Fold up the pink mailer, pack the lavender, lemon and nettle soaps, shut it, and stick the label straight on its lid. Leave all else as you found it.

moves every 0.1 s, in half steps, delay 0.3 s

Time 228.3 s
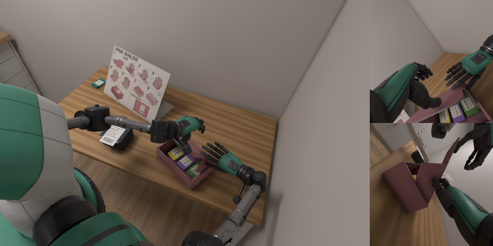C549 R554716377492581558419461543030t555604574i528644593m505654602r482645597l460623585e525675281 L521678381522595522432531433068t515494624i521411625m504411625r488410622l473411609e424670395

R513474513i500500501 Lt500501500
R523470487494508504500i499498503
R529478446488520507500i498498504 Lt500502500
R523488413483526509500 Lt499502500
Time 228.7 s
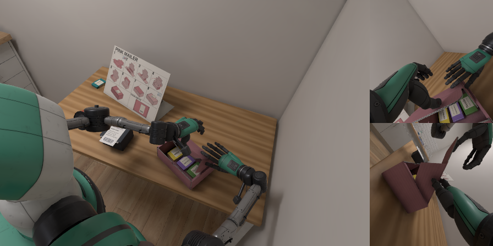C549 R555714378492581558418461543030t555604574i529645593m505654602r482645597l460623585e525673283 L520679380522595522432531433068t515494624i521411625m504411625r488410622l473413610e424671395

R507492404483528511500i499500501e507512378 Lt499502500
R489502407485530513500e497506376 Lt499503500
R473510412485530515500e487500379 Lt500503500
R460516422485528517500e480490387
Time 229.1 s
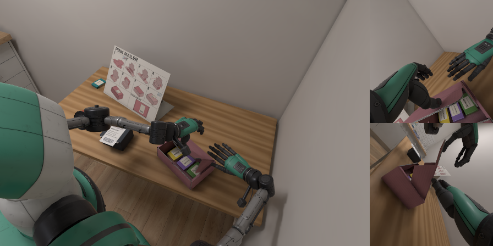C549 R560711366496586551428462558029t555604574i527643597m505654602r482645597l460623585e527675264 L520679381522595521432531433068t515494624i521411625m504411625r488410622l473413610e424671395

R450526429485528517500 Lt501503500
R439534435487528517500
R431540440487530517500
R420542454489528519500
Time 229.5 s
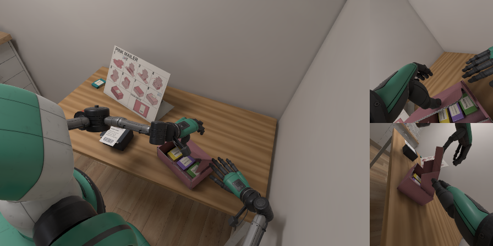C549 R554714347497591542447463576030t555604574i527644597m505654602r482645597l460623585e524674239 L520679380522595521432531433068t515495625i521411625m504411625r488410622l473413610e424671395

R416542467489526517500
R439528481493518512500
R474512493498508506500
R496502500
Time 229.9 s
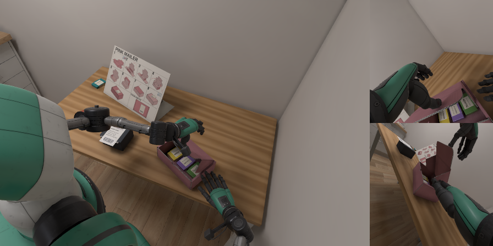C549 R539723336493593535470465589030t555604574i527644597m505654602r482645597l460623585e519666223 L520679380522595522432531433069t515495625i521411625m504411625r488410622l473413610e424671395

hold
hold
R489506509 Lt500502499
R475518525e503516516
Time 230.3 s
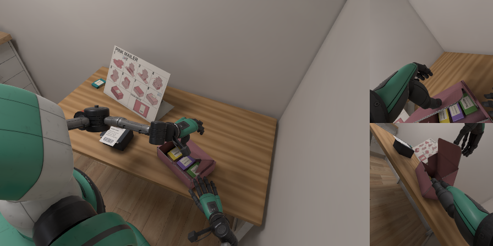C549 R533726334491594533477466591030t555604574i527644597m505654602r482645597l460623585e518665221 L520679380522595522432531433069t515495625i521411625m504411625r488410622l473413610e424671395

R476524535500502500500
R488526539
R496524530
R499520514
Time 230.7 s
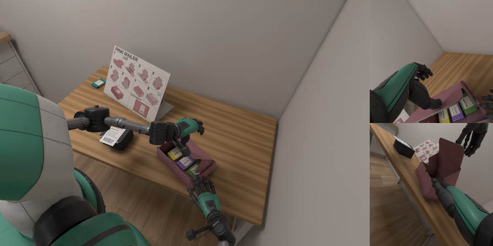C549 R529729339491594533478466591030t555604574i527644597m505654602r482645597l460623585e519668225 L520679380522595522432531433070t515496624i521411625m504411625r488410622l473413610e424671395

R502518504 L490508491500502500500
R502520502 L479518481
R502518502 L475528477500502500500t500502501
Ri500500499m499499501r499496505 L477536481
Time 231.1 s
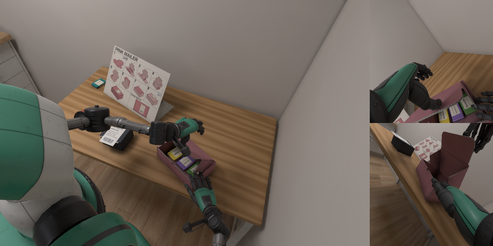C549 R529733343492594534478465591030t555604574i527644597m505654602r483647594l460623585e518673228 L520679380522595522432531433070t515496624i521411625m504411625r488410622l473413610e424672395

Rm499498502 L483542485
Ri500498502m498498502r498494507 L489550489
L494554496e482514499
Rm497498502r498493508 L498554500t500507499
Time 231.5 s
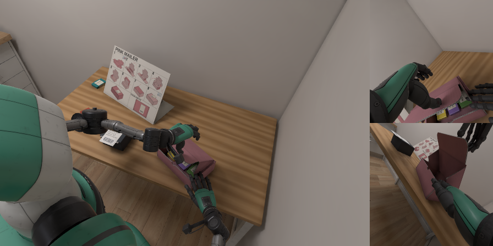C549 R529734343492593536478463590030t555604574i527645595m506654601r483649592l460623585e517675229 L515684375523595521431531434066t516492625i521411625m504411625r488410622l473413610e420676394

Ri500499502r499491511 L504552504
Rm497498502r499490511 L509552511t499507499
Rm497499502r499490511 L517546519t499505500
Ri500499501 L525540525
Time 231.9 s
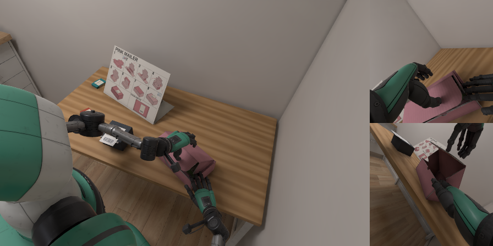C549 R529734343492593536477463590029t555604574i527644596m506653602r482649592l460623585e517675229 L513694374522595521431531434068t515494625i521411625m504411625r488410622l473413610e417679394

Ri500498502 L530534530t500501500
Ri500499501r499491510 L534526532t500499500
Rm498499501 L527516525t500497500
Rr499490511 Lt500495500
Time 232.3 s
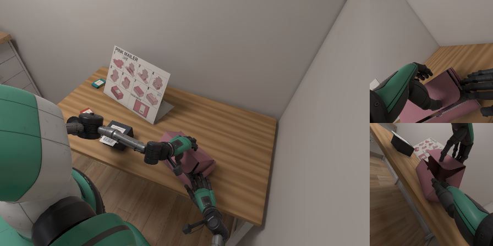C549 R529734344492593537477463590029t555604574i527644597m504653602r482648594l460623585e517675229 L517703377522595521431530434074t515500624i521411625m504411625r488410622l473413610e416680393

Lt501494501
Ri501499500r499489512 Lt501494501
Rm499498502 Lt501496501i500501500m500501500l499498499
Ri501500500r500488513 Lt501498500i500507500m500507500r500506500l499503500
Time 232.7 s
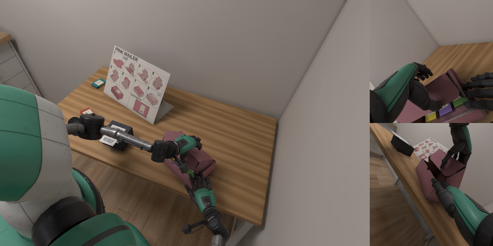C549 R529734344492593537477463590030t555604574i526643597m504654602r482647594l460623585e517675229 L520705381522595521431530434073t514499624i521411625m504411625r488410622l473412610e417680392

Ri500501499r500487514 L504500504502498498500t501499500i500512500m500512500r500511500l499508500
Rr500486514 L502500504504498496500i500512500m500512500r500512500
L502500502t501496501i500499500m500499500r500506500l500502498
Rm500499501 L500500502502500498500t501489501i500498500m500496500
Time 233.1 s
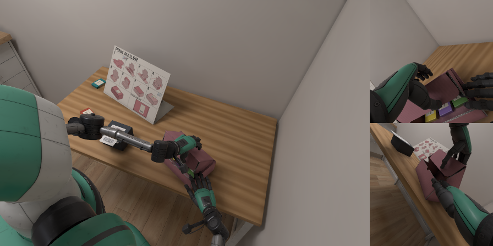C549 R529733344492593537477462590029t555604574i527643597m504653602r482647595l460623585e517675229 L520705381522595521431531434068t514499624i521416625m504415625r488414622l473416611e417680392

Rr500486514 L502498502502500498500e500494506
Rr500485514 L502498502502500496500t501489500i500503500m500502500r499502500l500502500
Rr500485515 L502498504502498496500m500502500
Rm501500500 L502500502502498498500t501493500i500504500m500503500r500503500l500503500
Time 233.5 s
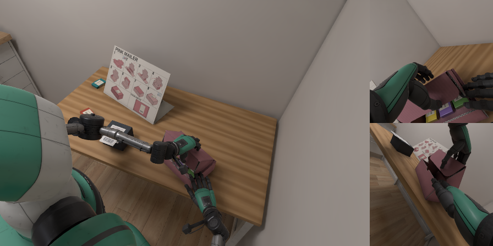C549 R529733344493593537478462590029t555604574i527643597m504652603r482646595l460623585e517675229 L520705380524594523432533435062t515496625i521420625m504418625r488422622l473420609e417680393

Rr500484515 L502500502502500498500t501492500i500504500m500504500r500504500l500504500
R500512496m500501499r500485515 L502498502502500498500i500504500l500504500
R500506496m500501499r500484515 L500498502502500498500t501492500i500504500m500503500r500502499l500503500
R496498492 L500500500502500498500t500492499i500505499m500503499r500502499l500503500
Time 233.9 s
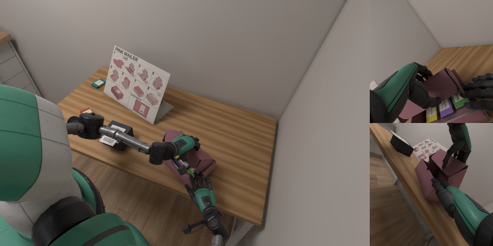C549 R529733344493593537478462590029t555604574i527643597m504652603r482646596l460623585e517675229 L520704380525594525433535435053t515490624i521423626m504421625r487424622l473423609e416680393

R491492487 Lt500492499i500505499
R504490470 L500502500502498498500t500492499i500506499m500504500l500502500
R525486451r502488510 L498502498m500503500
R547478439r502498501 L496510496506500492500l500501500
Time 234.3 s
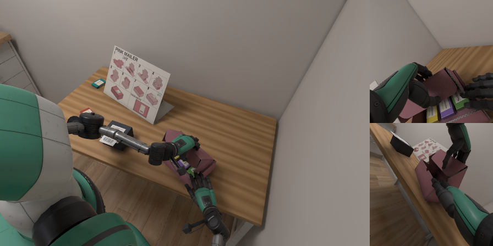C549 R529732343492593536478463590029t555604574i527643597m504653602r481643600l460623585e518673227 L520703380527593526433537435048t515488624i521425626m504424625r487425622l472427609e416680393

R562468431r501510491 L492518492513500487500
R566464432r500511490 L488522491515500487500
R564462435498500500500r500508492e505444474 L490524491513500487500
R544474456r500505495e507456484 L491524489511500489500
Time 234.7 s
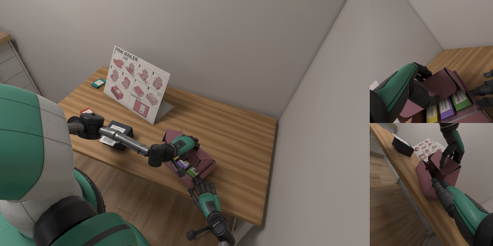C549 R536728333492594534478465591029t555604574i527643597m504653602r483632609l460623585e518664220 L519705380530591530435542437046t515486624i521426625m504425625r487426621l472429609e414681393

R519488481 L491524489509500490500
R504498498 L490524491506500492500
L490524491504500494500
L492518494
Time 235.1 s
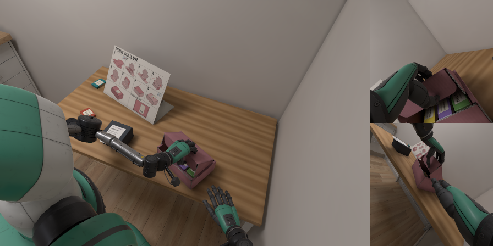C549 R546721321492594534478465591029t555604574i527643597m504653602r483644598l460623585e519656217 L517708378538584538440554441046t515486624i521426625m504425625r487426621l472429609e411684391

hold
hold
L500502500
hold
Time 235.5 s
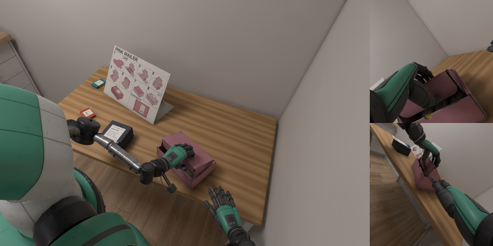C549 R547721321492594533478466591029t555604574i527643597m504653602r483645597l460623585e519656217 L516712377542582540442558443046t515486624i521426625m504425625r487426621l472429609e410686391

hold
hold
R498500498
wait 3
L496502496489500513500t500496500i500503500m500502500
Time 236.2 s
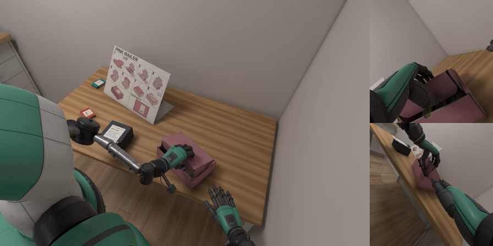C549 R546721321492594533478466591029t555604574i527643597m504653602r483645597l460623585e519656217 L516712377541582540442558443046t515486624i521426625m504425625r487426621l472429609e410686391

L494504492477500525500t500499500i500501500m500501500r500501500e512492503
L493508490472500529500t500501500i500499500m500499500r500499500l500499500e514490503
L491512487472500529500t500501500i500499500r500498500l500498500
L491518487475500525500t500501500i500499500m500500499r500497500l500497500
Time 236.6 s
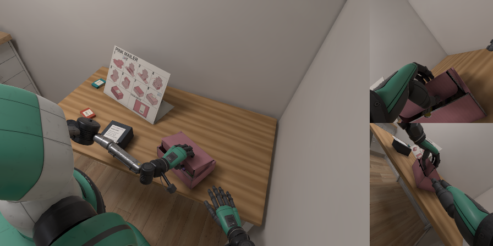C549 R546721321492594533478466591029t555604574i527643597m504653602r483645597l460623585e519656217 L515713376536586536438551440047t515486624i521425626m504424625r487426621l472429609e411685391

L491524489479500521500t500502500i500499500m500500499r500497500l500497500
L492530494487500513500t500503500i500494500m500496500r500492500l500493500
L496530496t500501500i500494500l501491500
L498526500
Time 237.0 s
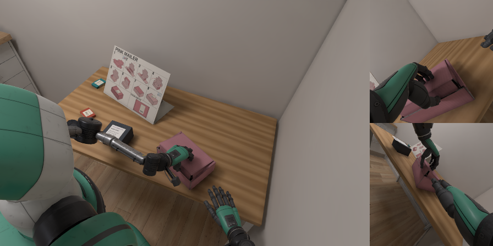C549 R546721321492594533478466591029t555604574i527643597m504653602r483645597l460623585e519656217 L513716373519596518431526432052t515488624i521422626m504420625r487424621l472426609e413685390

L500514500m501498500l500495500
L500490500i500501499l500497500
L500464502e507486510
L502428502m500501501l500499500e515476515
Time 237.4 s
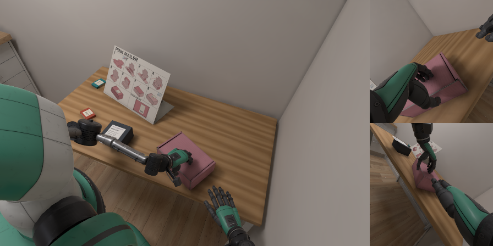C549 R546721321492594533478466591029t555604574i527643597m504653602r483645597l460623585e519656217 L512721372515598515431522431059t515490624i521416626m504417625r487417621l473417609e412686389

L500414502e519476513
L498436498
L498472498
L500494500m500501499
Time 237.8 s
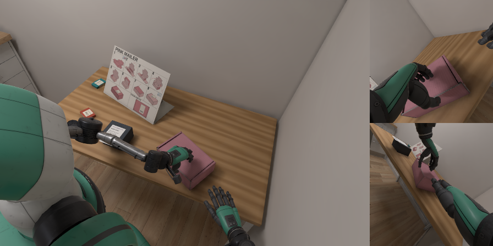C549 R547721321492594533478466591029t555604574i527643597m504653602r483645597l460623585e519656217 L512711372515598515431521431058t514490624i521417625m504416626r487417621l473414609e415682391

hold
Li500500501
hold
hold
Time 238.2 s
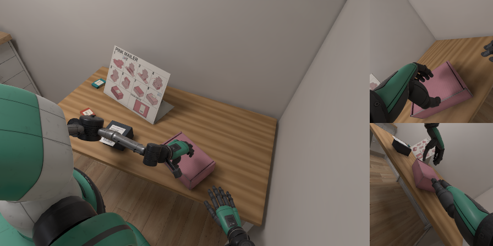C549 R546721321492594533478466591029t555604574i527643597m504653602r483645597l460623585e519656217 L512705372515598515431521431058t514490624i521417625m504417625r487417621l473414609e416682392

hold
L498498500
L496498498
hold
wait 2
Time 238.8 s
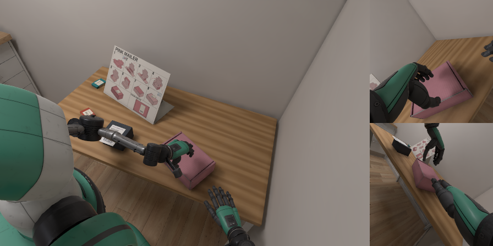C549 R546721321492594533478466591029t555604574i527643597m504653602r483645597l460623585e519656217 L512705372515598515431521431058t514490624i521417626m504417625r487417621l473414609e416682392

B499500502
B495500512
B489500528
B483499544
B477498556
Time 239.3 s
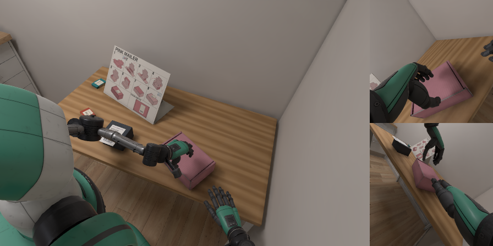C549 R546721322491594533477466591029t555604574i527643597m504653602r483645597l460623585e519656217 L511705372515598515431521431058t514490624i521417626m504417625r487417621l473414609e414682391

B474498565
B472498570
B473498570
B474498566
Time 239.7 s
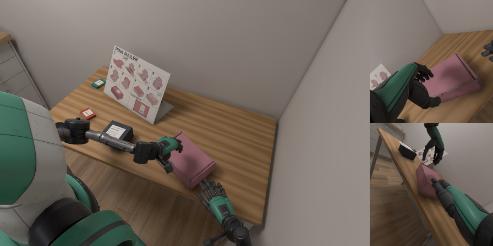C549 R537721333487594531465466587029t555604574i527643597m504653602r483645597l460623585e525656226 L495705378513598517441521422058t515490624i521417626m504417625r487417621l473414609e394682381

B478498557
B482499545
B488499530
B495500514
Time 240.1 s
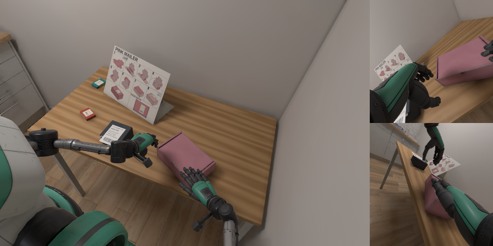C549 R520721345481594528448466578029t555604574i527643597m504653602r483645597l460623585e531656239 L470705381509598519458521412058t515490624i521417626m504417625r487417621l473414609e372682365

hold
hold
hold
hold
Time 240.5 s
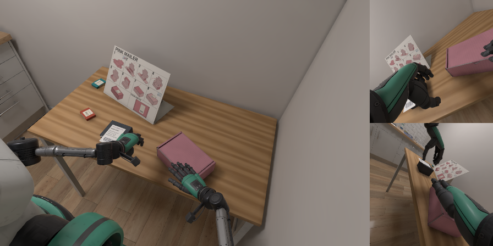C549 R514721349479594527442466574029t555604574i527643597m504653602r483645597l460623585e532656243 L461705381508598520465521409058t515490624i521417626m504417625r487417621l473414609e366682360

hold
R527486514490506497500 L470502498514500495500t500494500i500505499m500505500r500505500l500505500
R556474533480512495500 L440506501529498490500t500489500i500510499m500510500r500510500l500510500
R568466542476516495500 L424510500535498486500t501492500i499503500m500502500r500506500l500506500
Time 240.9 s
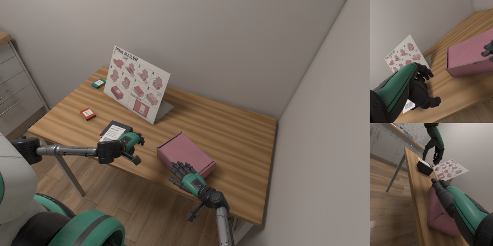C549 R514721350479594527442466574029t555604574i527643597m504653602r483645597l460623585e532656243 L461705382508598520465521409058t515490624i521417626m504417625r487417621l473414609e366682360

R566468542474516495500 L424508500535500486500t501500500i500501500m500501500r500501500l500500499
R568468540474516495500 L426508498535500486500t500498500i500503500m500503500r500503500l500502500e409492485
R568468538476514495500 L428508498537500486500t500490499i500506500m500504500l500503500e415488481
R570468538476514497500 L430508498537498488500t500499500i500501500m500501500r500502500e421486478
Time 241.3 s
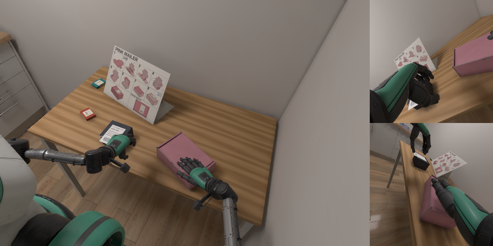C549 R526716355483597515449478583029t555604574i527643597m504653602r483645597l460623585e533658251 L450706382515591539468541415043t515481624i521424625m504423625r487424621l473422609e348683358

R564470538478514497500 L430510500535498488500t500497500i500502500m500501500r500501500
R539480524486510497500 L428510500535498486500t500502500i500500501
R514492509 L426510500535498486500t500501500i500501500
L426510500535500488500
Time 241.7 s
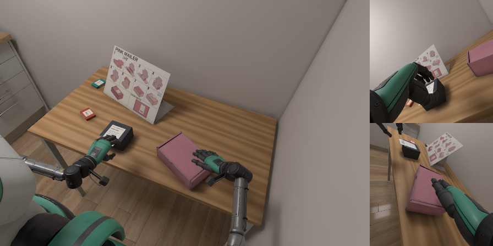C549 R541709363486599498458496591029t555604574i527643597m504653602r483645597l460623585e533662266 L434707382523576561473565429036t515478624i521427625m504426625r487427621l473424609e331680353

L434510498533500488500
L460506500520500493500
L486502501508500496500
hold
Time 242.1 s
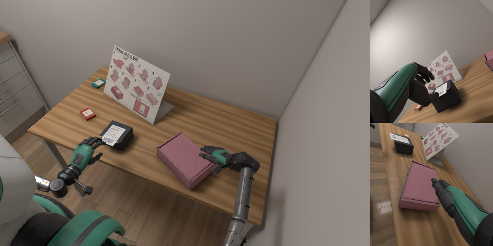C549 R544707365487599495461500592029t555604574i527643597m504653602r483645597l460623585e533661268 L419708383530556578480583448036t515479624i521428625m504427625r487427621l473425609e319676347

hold
hold
hold
L500498500
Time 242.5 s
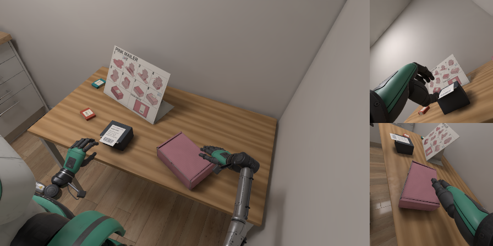C549 R544708365487599495461500592029t555604574i527643597m504653602r483645597l460623585e533661268 L416709383531550581483587453036t515479624i521428625m504427625r487427621l473425609e318676346

R498498500
hold
hold
hold
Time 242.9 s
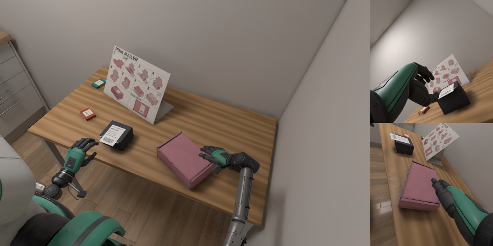C549 R544707365487599495461500592029t555604574i527643597m504653602r483645597l460623585e533661268 L416708383531550581483587453036t515479624i521428625m504427625r487427621l473425609e318676346

L505540522e518510509
L509576547e531520512
R502500502 L518568565
L522538569
L519516555
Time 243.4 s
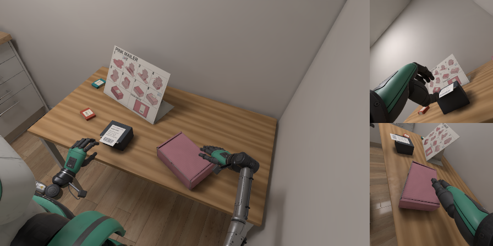C549 R544707364487599495461500592029t555604574i527643597m504653602r483645597l460623585e533662268 L416714386531550581483587453036t515479624i521428625m504427625r487427621l473425609e321678348

L514504537
L511498527
L509498525
L505500516
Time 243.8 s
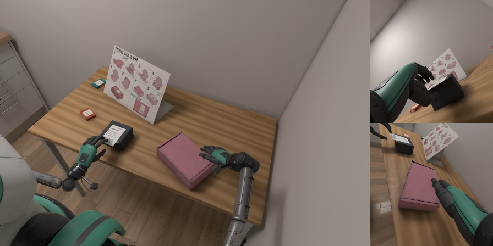C549 R544707365487599495461500592029t555604574i527643597m504653602r483645597l460623585e533662268 L420722399531550581483587453036t515479624i521428625m504427625r487427621l473425609e326680350

hold
hold
L500498498
Lt500498500i500502500m500502500r500502500l500503500
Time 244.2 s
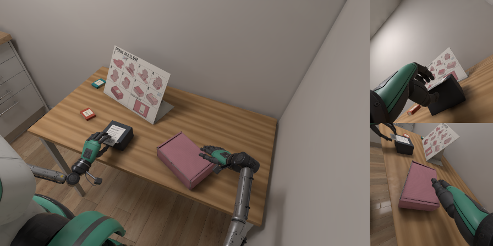C549 R544707365487599495461500592029t555604574i527643597m504653602r483645597l460623585e533662268 L422722403531550581483587453036t515479624i521428625m504427625r487427621l473425609e327680351

Lt500496500i500504500m500504500r500505500l500505500
Li500504500m500504500l500505500
Lt500496500i500504500m500504500r500505500l500505500
Lt500497500i500504500m500504500r500505500l500505500
Lt500497500i500504500m500504500r500505500l500505500
